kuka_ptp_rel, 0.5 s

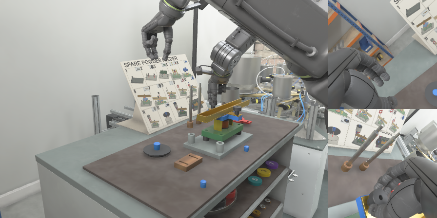R joints 127 13 -135 108 86 -76 134, 518 -119 144, 3 -5 -100, 65 -75 6, 19, tips 13 23 104, 20 54 105, 5 56 105, -9 36 47, -18 35 42. L joints 135 39 -114 105 91 -70 64, 534 139 321, 0 0 -100, -100 0 0, 25, tips 13 -21 105, 20 -58 105, 5 -58 105, -8 -34 56, -18 -33 50. Torso joints 717. Base. Camera 29 688 397, 64 -71 -29, -75 -67 0

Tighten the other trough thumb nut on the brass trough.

R: PTP_REL {A1 2.15, A2 4.31, A3 -0.64, A4 5.56, A5 -7.78, A6 5.79, A7 -6.74}
R: GRIP(26.8)
R: SET_thumb({thumb_x -2.3, thumb_y -22.6, thumb_z 6.4})
R: SET_index({index_x 2.1, index_y 15.4, index_z 3.6})
R: SET_middle({middle_x 0.2, middle_y 15.5, middle_z 4.7})
L: PTP_REL {A1 0.03, A2 -0.02, A3 0.01, A4 0.05, A5 0.00, A6 -0.03, A7 0.06}
L: GRIP(25.1)
